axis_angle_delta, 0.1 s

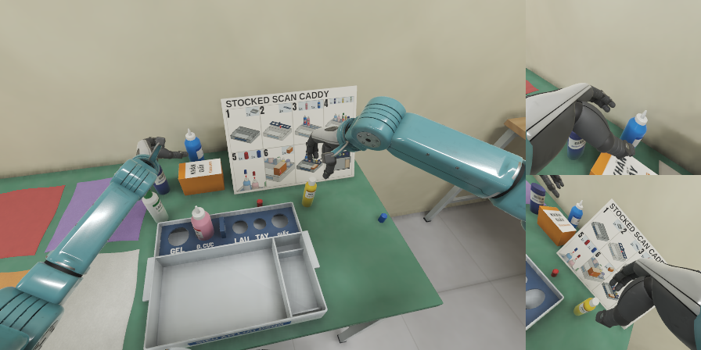R 539 -143 203, 0 0 -100, 94 34 0, 54, tips 15 12 125, 22 82 125, 4 82 126. L 641 265 165, 71 -45 -55, -53 -85 0, 78, tips 15 -1 124, 21 -93 125, 4 -93 125. Base. Head 0 49. Camera 115 0 647, 66 0 -75, 0 -100 0

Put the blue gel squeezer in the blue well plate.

right position: 0.0 0.0 0.0; gripper: 5.5; thumb: 0.0 0.0 0.0; index: 0.0 0.0 0.0; middle: 0.0 0.0 0.0
left position: 3.7 -0.4 -2.2; rotation: 0.97 -0.14 -0.19 0.1; gripper: 7.7; thumb: 0.0 0.0 0.0; index: 0.0 0.0 0.0; middle: 0.0 0.0 0.0
head: -0.2 0.0
